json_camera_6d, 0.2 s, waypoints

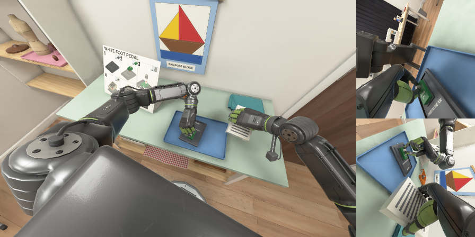R 302 19 562, 28 5 96, -89 -36 28, 96, tips 15 -10 124, 21 102 125, 4 99 126, -13 99 123, -27 92 108. L 64 77 611, 36 77 52, 59 -62 51, 0, tips 15 -38 123, 16 -59 125, 7 -45 63, -10 -43 56, -22 -42 51. Base. Head 28 54. Camera 590, 0 -58 -81
{"right": {"position": [0.302, 0.019, 0.562], "rotation": [-0.360, 0.931, 0.058, -0.890, -0.361, 0.277], "gripper": 0.096, "thumb": [0.015, -0.010, 0.124], "index": [0.021, 0.102, 0.125], "middle": [0.004, 0.099, 0.126], "ring": [-0.013, 0.099, 0.123], "little": [-0.027, 0.092, 0.108]}, "left": {"position": [0.064, 0.077, 0.611], "rotation": [-0.718, -0.124, 0.685, 0.594, -0.622, 0.511], "gripper": 0.000, "thumb": [0.015, -0.038, 0.123], "index": [0.016, -0.059, 0.125], "middle": [0.007, -0.045, 0.063], "ring": [-0.010, -0.043, 0.056], "little": [-0.022, -0.042, 0.051]}, "base": [0.000, 0.000, 0.000], "head": [0.482, 0.943]}

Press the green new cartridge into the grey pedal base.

{"right": {"position": [0.302, 0.020, 0.561], "rotation": [-0.360, 0.931, 0.058, -0.890, -0.361, 0.278], "gripper": 0.081, "thumb": [0.013, 0.030, 0.127], "index": [0.021, 0.087, 0.128], "middle": [0.005, 0.077, 0.125], "ring": [-0.012, 0.089, 0.124], "little": [-0.027, 0.094, 0.107]}, "left": {"position": [0.063, 0.075, 0.607], "rotation": [-0.717, -0.124, 0.686, 0.594, -0.624, 0.509], "gripper": 0.000, "thumb": [0.016, -0.050, 0.120], "index": [0.018, -0.047, 0.122], "middle": [0.007, -0.045, 0.063], "ring": [-0.010, -0.043, 0.056], "little": [-0.021, -0.042, 0.051]}, "base": [0.000, 0.000, 0.000], "head": [0.481, 0.943]}
